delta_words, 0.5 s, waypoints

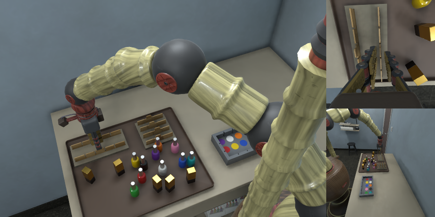R -273 925 631, 0 100 0, 38 0 -93, 16. Base. Camera 1011, -3 76 65, 100 3 0

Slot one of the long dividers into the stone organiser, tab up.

R right 1 down 24 away 1 tipaway 0 B500501500
